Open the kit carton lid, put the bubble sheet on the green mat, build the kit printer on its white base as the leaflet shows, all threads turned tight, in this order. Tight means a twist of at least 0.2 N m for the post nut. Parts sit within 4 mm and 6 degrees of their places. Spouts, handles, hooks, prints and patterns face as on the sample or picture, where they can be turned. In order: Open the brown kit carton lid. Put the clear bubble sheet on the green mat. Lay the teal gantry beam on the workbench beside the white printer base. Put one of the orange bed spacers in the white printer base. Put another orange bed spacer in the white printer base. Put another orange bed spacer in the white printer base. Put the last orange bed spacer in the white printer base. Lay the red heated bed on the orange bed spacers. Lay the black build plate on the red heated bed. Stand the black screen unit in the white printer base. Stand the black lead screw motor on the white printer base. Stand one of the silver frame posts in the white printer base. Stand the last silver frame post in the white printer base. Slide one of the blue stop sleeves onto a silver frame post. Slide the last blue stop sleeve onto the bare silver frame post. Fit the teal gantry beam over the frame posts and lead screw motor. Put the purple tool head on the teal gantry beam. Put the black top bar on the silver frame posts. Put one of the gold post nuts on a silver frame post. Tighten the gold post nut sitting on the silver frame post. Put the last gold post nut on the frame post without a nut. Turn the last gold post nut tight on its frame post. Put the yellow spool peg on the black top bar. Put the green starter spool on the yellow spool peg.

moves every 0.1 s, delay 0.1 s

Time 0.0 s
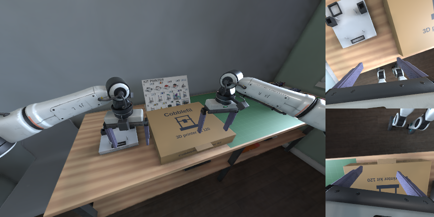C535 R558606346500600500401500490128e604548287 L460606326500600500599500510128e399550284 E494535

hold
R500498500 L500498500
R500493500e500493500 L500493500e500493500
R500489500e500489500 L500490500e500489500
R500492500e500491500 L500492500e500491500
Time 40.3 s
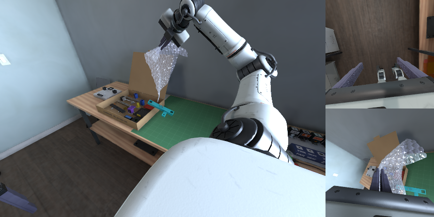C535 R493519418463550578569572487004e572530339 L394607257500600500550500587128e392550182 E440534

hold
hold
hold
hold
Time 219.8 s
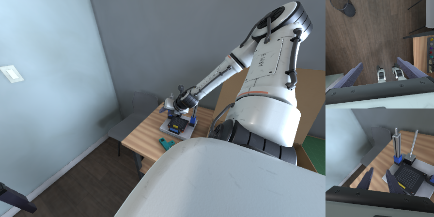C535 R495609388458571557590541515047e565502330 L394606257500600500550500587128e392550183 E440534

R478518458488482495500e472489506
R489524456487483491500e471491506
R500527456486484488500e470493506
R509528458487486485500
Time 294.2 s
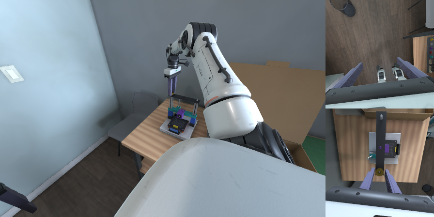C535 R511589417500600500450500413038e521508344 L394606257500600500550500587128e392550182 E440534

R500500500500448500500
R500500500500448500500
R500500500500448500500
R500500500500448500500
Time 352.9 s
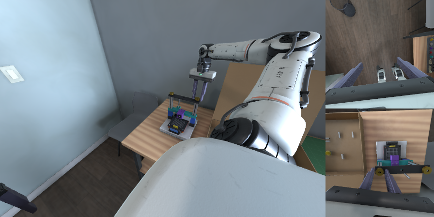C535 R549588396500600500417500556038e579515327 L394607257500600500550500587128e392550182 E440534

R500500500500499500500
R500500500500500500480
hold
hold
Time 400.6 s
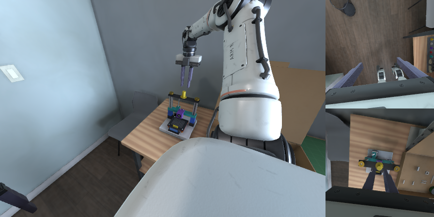C535 R530572407501600501587499451028e541493332 L394607257500600500550500587128e393550182 E440534

B460500505
B470500504
B486500502
hold
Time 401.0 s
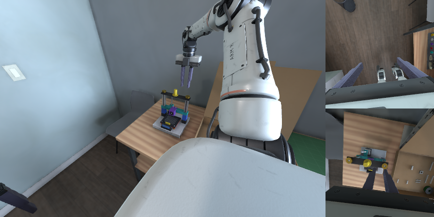C535 R530571407500600501587500451028e540493333 L394606257500600500550500587128e391550183 E440534

hold
hold
hold
hold
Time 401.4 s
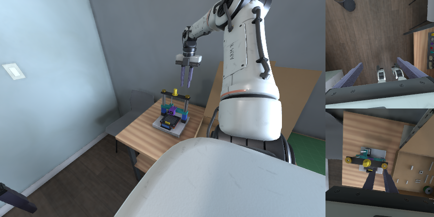C535 R530571407501600501587500451028e540493333 L394607257500600500550500587128e392550182 E440534

hold
R502497500500500500540
R508493499499499500540
R523493495499497500540
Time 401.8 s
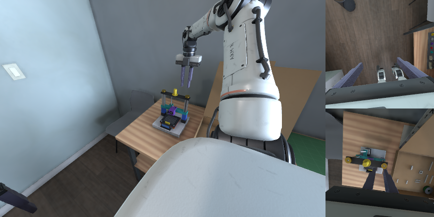C535 R530571407501600501587500451028e540493333 L394607257500600500550500587128e392550182 E440534

R537497490498496499540
R544502485497495499540
R547506481496494499527
R546510476496494499500
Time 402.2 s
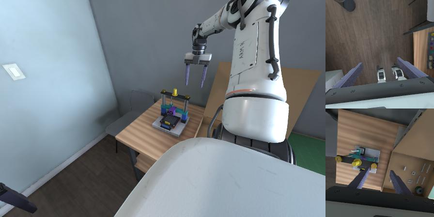C535 R544569403501600498590498457085e548492330 L394607257500600500550500587128e392550182 E440534

R544511473497494499500
R542512471497494499500
R540513469496494499500
R538514467495493499500e516497483
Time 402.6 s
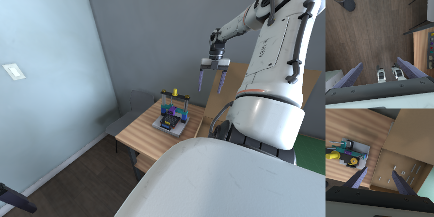C535 R564574391502600493594496466094e560491322 L394607257500600500550500587128e392550182 E440534

R536514465495493499500e515496483
R534515463496493499500e516497481
R533516463496493500500e515498481
R531517461495493500500e514499482
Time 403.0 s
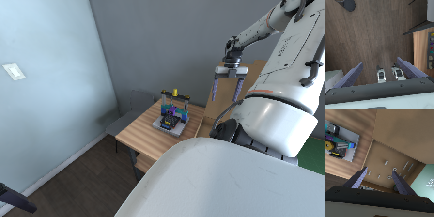C535 R582582373504599487597493478094e570489312 L394607257500600500550500587128e392550182 E440534

R529516461495493499500
R523513467496494500500
R517510474497496500500
R514510477497496500500e496495496
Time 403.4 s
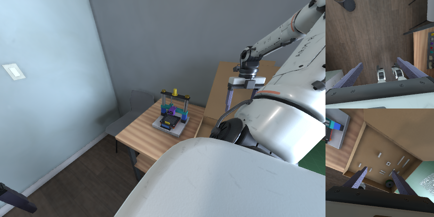C535 R594589358505598481599493488094e575489304 L394607257500600500550500587128e392550183 E440534

R513512476497496500500e468484515
R516512472497496500500e459483522
R518512469497495499500e476492513
R519515464497494500500e494498502
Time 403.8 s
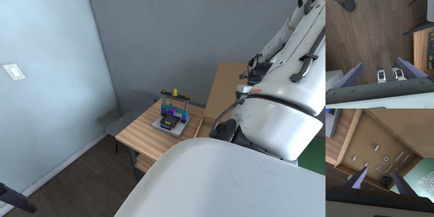C535 R601594346506597477600492494094e564484310 L394607257500600500550500587128e392550182 E440534

R520518458496493501500e504501497
R519520456495493501500e508503497
R518521455495494501500e503504504
R517522455495494501500e498506512
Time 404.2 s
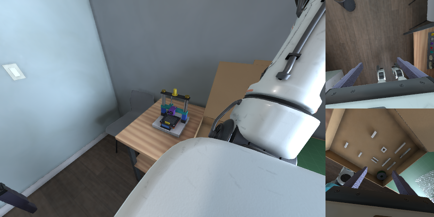C535 R608601330507596473600494504094e565485309 L394607257500600500550500587128e392550183 E440534

R515522455496493501500e500508514
R514523455496493501500
R514524456496494500500
R512527457496494500500
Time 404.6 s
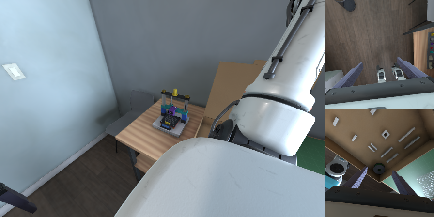C535 R616613307509594467599496515094e569489313 L394607257500600500550500587128e392550182 E440534

R510529458496495501500
R507531463496495501500
R506532470496495501500
R503527481497497500500
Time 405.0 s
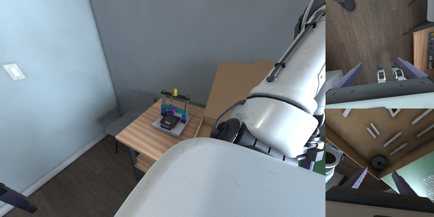C535 R619624291510592463598499522094e576496313 L394607257500600500550500587128e392550182 E440534

R501518492498498500500
R500509498
hold
hold
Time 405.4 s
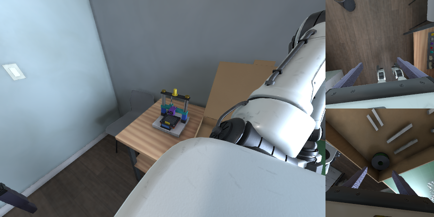C535 R620633286510591460597500526094e581504316 L394607257500600500550500587128e392550182 E440534

hold
R500500500
R500502500
R500506501
R500512501
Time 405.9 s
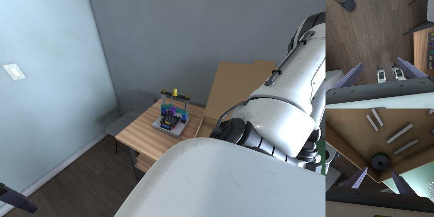C535 R620634286510591460597500526094e581504317 L394607257500600500550500587128e392550183 E440534

R500518500
R499521500e504519511
R499518501e497520519
R499514501e490521526
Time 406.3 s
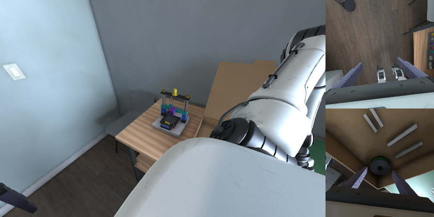C535 R619641286510591460597501525094e583510320 L394607257500600500550500587128e392550183 E440534

R500511500e485524529
R501512499e485526527
R501513500e489523520
R501510500501500499500e494518512
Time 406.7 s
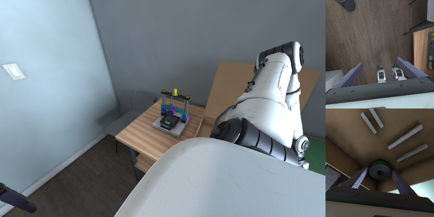C535 R620647286510591460597500526094e578521331 L394607257500600500550500587128e392550182 E440534

R500505500e496507506
hold
hold
R501500501500500500474
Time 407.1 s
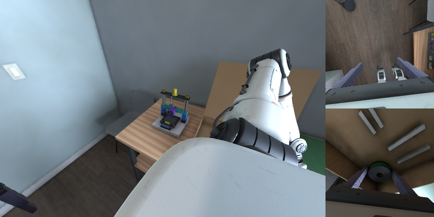C535 R620649286511591461597499526094e576525335 L394607257500600500550500587128e392550182 E440534

hold
R500500500
hold
hold
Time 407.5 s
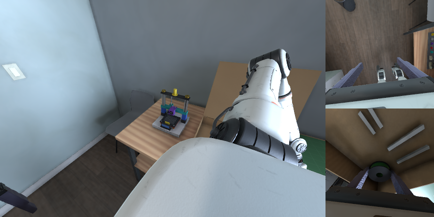C535 R620649286511591461597499526079e576525335 L394607257500600500550500587128e392550182 E440534

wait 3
R500497500
R499492501
R498479504
R496468508
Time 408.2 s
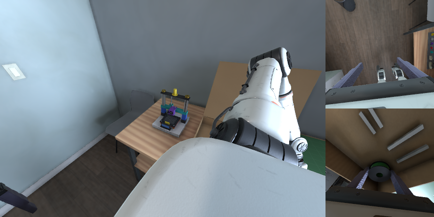C535 R620647286511591461597499526079e575524334 L394607257500600500550500587128e392550182 E440534

R491462518
R485462528
R482465534
R480468537
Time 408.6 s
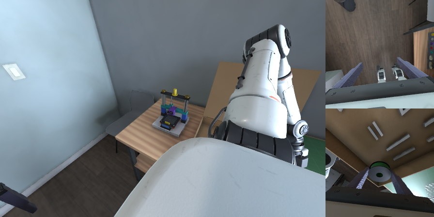C535 R615630296512591461597499526079e561507336 L394607257500600500550500587128e392550182 E440534

R478471538
R477473539
R476475540
R476476540501499501500
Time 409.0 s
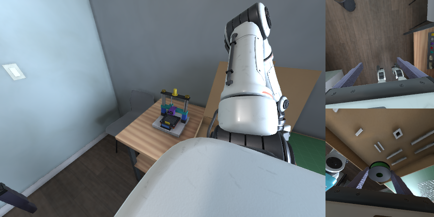C535 R606618311512591461597499526079e548501337 L394607257500600500550500587128e392550182 E440534

R476477540501495502500e471488497
R475478540502491503500e472488494
R473479541503487503500
R474480539503486503500
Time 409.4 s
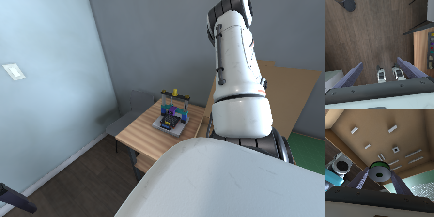C535 R595608329513592463594500533079e534495335 L394607257500600500550500587128e392550182 E440534

R482486528502489502500
R489493516501493502500e498492493
R492495511501495502500e516485486
R491495509501496502500e537479474
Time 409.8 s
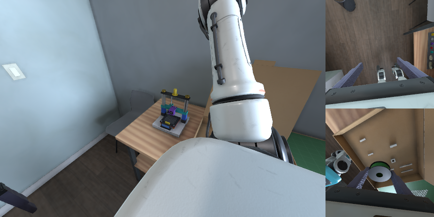C535 R587601342516593468587502549079e528490331 L394607257500600500550500587128e392550182 E440534

R492495510501495501500e557480465
R494494513501495500500e554489469
R494493516502494500500e536497480
R485490522502490501500e521499488
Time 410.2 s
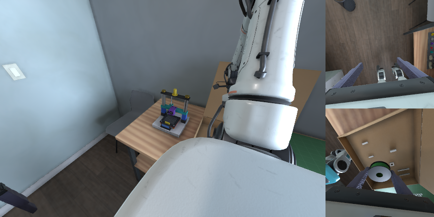C535 R583599348517594471583503556079e551483317 L394607257500600500550500587128e392550183 E440534

R476485532502485501500e511500494
R473484536502482501500e507502500
R472485535502482501500e512506502
R472485535502482501500e518511504
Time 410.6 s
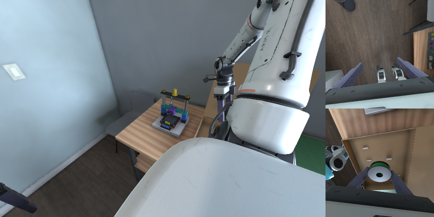C535 R573593361522595478567501574079e556484316 L394607257500600500550500587128e392550182 E440534

R472485535502482500500e520516508
R471486534501482500500e518520512
R470486534501482499500e510519516
R470486534501482499500
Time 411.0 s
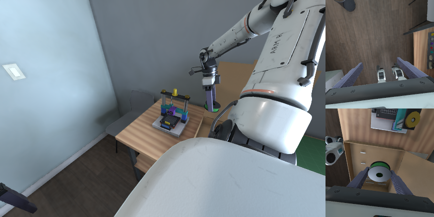C535 R562587375526596486547500588079e562490319 L394607257500600500550500587128e392550182 E440534

R470487533501482499500
R468488533501482498500
R466488534501482498500
R465488534500482497500
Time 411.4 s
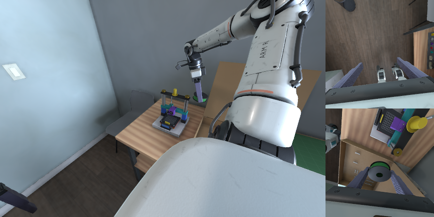C535 R546580392532595496518498598079e554496331 L394607257500600500550500587128e392550182 E440534

R463488534500482497500
R462489534500482497500
R460491533500483497500
R462496530500485497500
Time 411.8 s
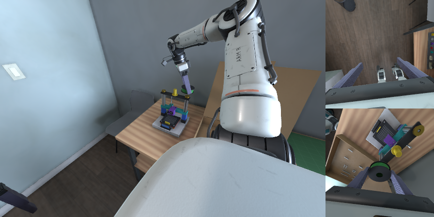C535 R532575405536593503494499600079e543500338 L394607257500600500550500587128e392550182 E440534

R465500525501488497500
R476503517501492498500
R488505508500495499500
R496504503
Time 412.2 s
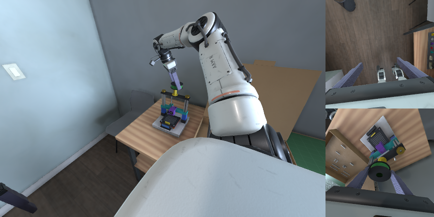C535 R518575416539591510476500597079e526506343 L394607257500600500550500587128e392550182 E440534

hold
R500500500
hold
hold
R500502500501500500500
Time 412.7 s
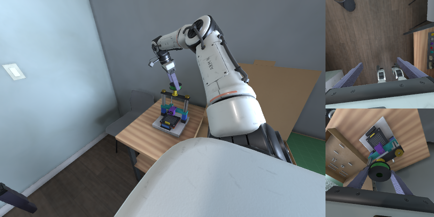C535 R517576417539591510474500597079e525507344 L394607257500600500550500587128e392550182 E440534

R500504500
R500505500
R500505500
R500505500
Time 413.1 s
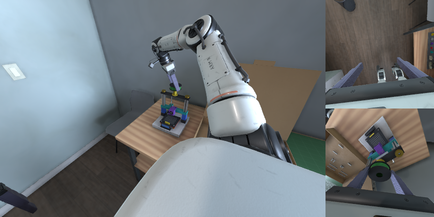C535 R517578417539591511474499597079e525507344 L394607257500600500550500587128e392550182 E440534

R500505500
R500505500
R500506500
R500506500
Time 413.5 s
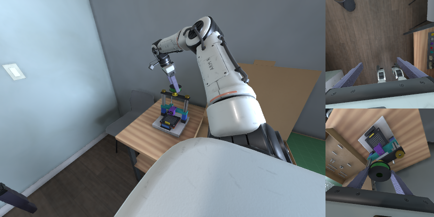C535 R517581417539591511474499597079e526507344 L394607257500600500550500587128e392550182 E440534

R500505500
R500505500
R500505500
R500505500
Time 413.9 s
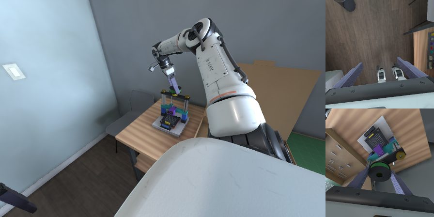C535 R517583417539591511474499597079e526508344 L394607257500600500550500587128e392550182 E440534

R500505500
R500505500
R500505500
R500505500
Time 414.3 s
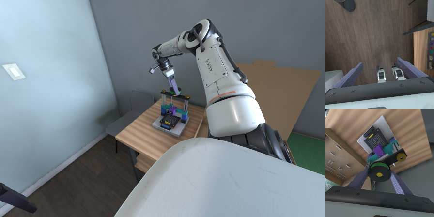C535 R517585417539591511474499597079e526509345 L394607257500600500550500587128e392550182 E440534

R500506500
R500506499
R500504500
R500503500
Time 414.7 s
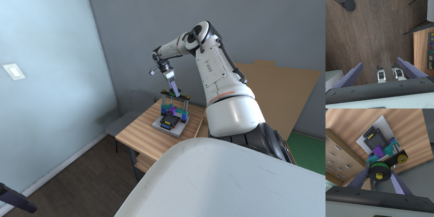C535 R517588417539591511474499597079e526509345 L394607257500600500550500587128e392550182 E440534

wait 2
R500501500500500500500
R500501500500500500510
R500500500500500500509
hold
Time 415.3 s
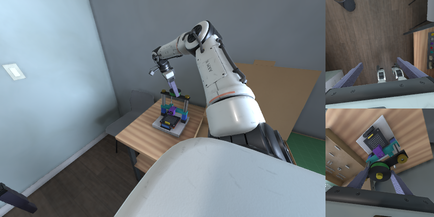C535 R517588417539591512474499597082e526509345 L394607257500600500550500587128e392550183 E440534

hold
hold
hold
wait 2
R500494500500500500522
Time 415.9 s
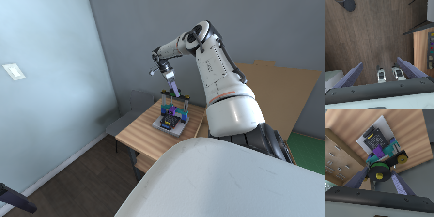C535 R517588417539591512474499597088e526509345 L394607257500600500550500587128e392550182 E440534

R500486500
R498474498501500501500
R496466493501499503500
R490465485503499508500
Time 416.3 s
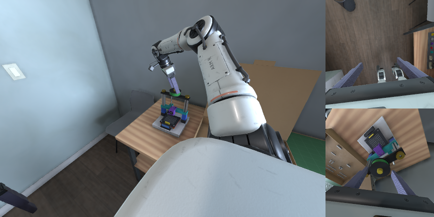C535 R516577415537592513473497596105e528505342 L394607257500600500550500587128e392550182 E440534

R484468479504499512500e529471479
R482471475505498513500
R482475476505498513500
R486482482503499510500
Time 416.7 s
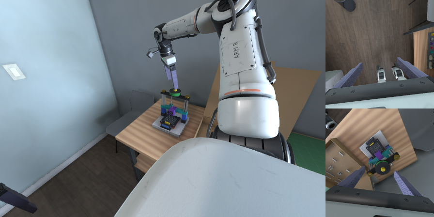C535 R508564406519596521473484595110e542493333 L394607257500600500550500587128e392550183 E440534

R492489489501499506500e517498493
R496495495500500503500e510502499
R498499499500500501500
hold
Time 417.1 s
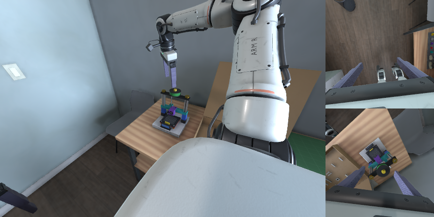C535 R506561402513597523473481594110e547493331 L394607257500600500550500587128e392550182 E440534

R500500500
hold
hold
hold
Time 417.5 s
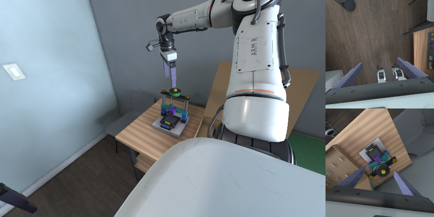C535 R506561403513597523473481594110e547493331 L394607257500600500550500587128e392550182 E440534

hold
hold
hold
hold
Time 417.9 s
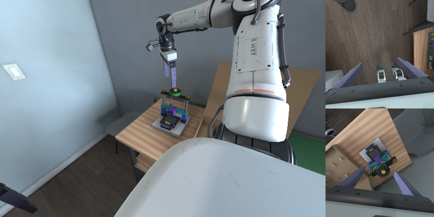C535 R506561403513597523473481594110e547493331 L394607257500600500550500587128e392550182 E440534

done
